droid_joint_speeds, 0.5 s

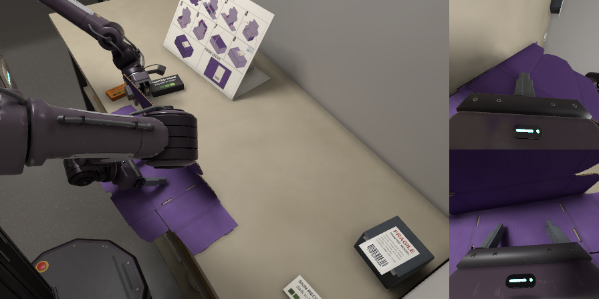R joints 65 4 -137 101 -30 -90 165, 363 -5 858, 84 6 -54, 7 -100 0, 90. L joints 47 58 -89 87 -23 43 121, 421 126 915, 1 -93 -38, 4 -38 92, 0. Torso joints 851. Base. Camera 198 -618 1665, 35 55 -76, 87 -48 6

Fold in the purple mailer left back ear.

[-0.01, 0.00, 0.00, 0.00, 0.00, -0.01, 0.00, 0.18, 0.30, -0.30, -0.25, -0.66, -0.25, 0.34, -0.15, 1.00, 0.000, 0.000, 0.000, 0.000]
